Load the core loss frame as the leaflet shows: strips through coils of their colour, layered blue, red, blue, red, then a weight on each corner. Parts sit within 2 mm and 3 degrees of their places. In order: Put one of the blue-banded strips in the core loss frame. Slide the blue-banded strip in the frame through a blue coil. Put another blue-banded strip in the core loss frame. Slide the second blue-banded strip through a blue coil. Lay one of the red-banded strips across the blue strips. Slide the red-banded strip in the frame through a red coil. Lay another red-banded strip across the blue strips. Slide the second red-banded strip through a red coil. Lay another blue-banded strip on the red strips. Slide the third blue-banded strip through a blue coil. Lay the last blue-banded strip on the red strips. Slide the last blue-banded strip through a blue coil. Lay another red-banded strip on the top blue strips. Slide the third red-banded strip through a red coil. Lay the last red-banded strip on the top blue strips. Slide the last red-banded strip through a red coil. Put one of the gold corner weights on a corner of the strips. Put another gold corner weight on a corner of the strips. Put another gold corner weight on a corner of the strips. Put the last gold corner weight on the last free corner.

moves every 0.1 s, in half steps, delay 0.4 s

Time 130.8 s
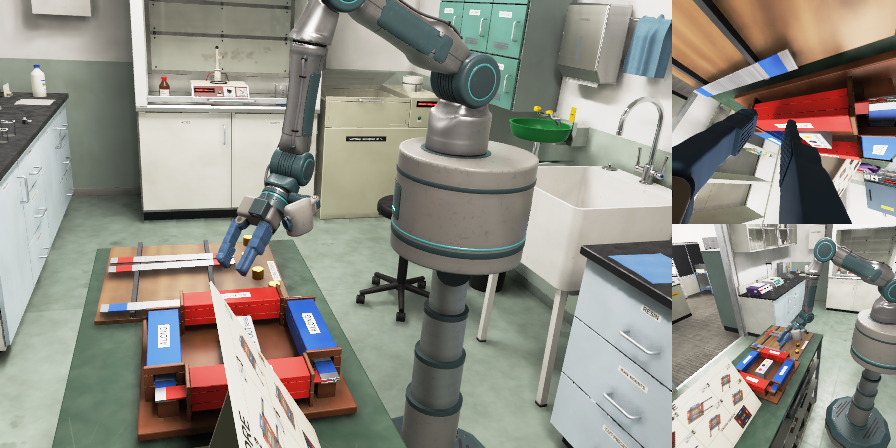C521 R462631515463567436586500450034e505495568

R459498500501540501500
R459502499502540501500
R460508498502538501500
R459518498499538502500
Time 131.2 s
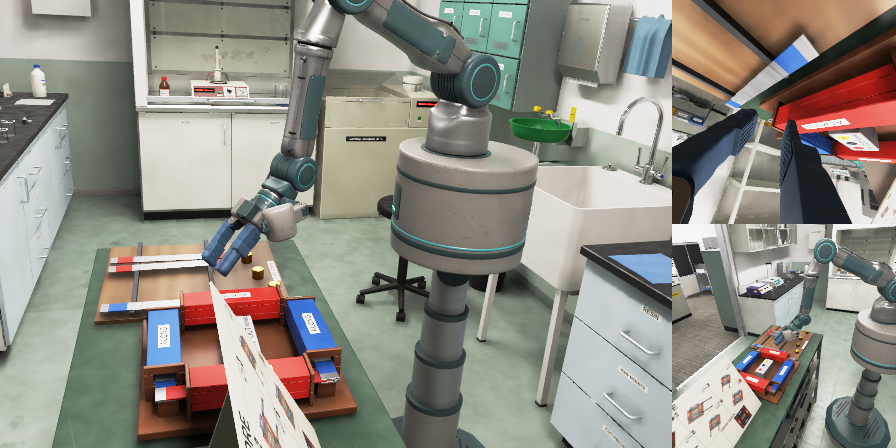C521 R453631514448567447572499430034e508495562

R462528499499538502500
R470544500502530501500
R481556500502522501500
R489548501499512502500
